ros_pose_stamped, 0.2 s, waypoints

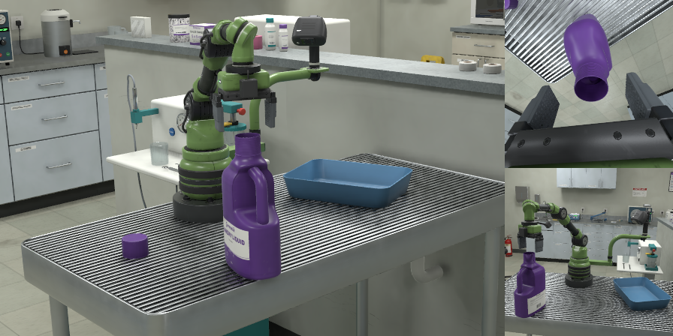R 359 -163 308, 0 0 -100, 42 91 0, 94. Camera 1646 -1213 649, -75 62 -25, 64 76 -3
pose: {position: {x: 0.3588, y: -0.1633, z: 0.3077}, orientation: {x: 0.213, y: 0.977, z: -0.001, w: 0.001}}
gripper: {position: 0.0940}

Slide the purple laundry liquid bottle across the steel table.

pose: {position: {x: 0.3696, y: -0.1660, z: 0.2727}, orientation: {x: 0.208, y: 0.978, z: 0.002, w: 0.003}}
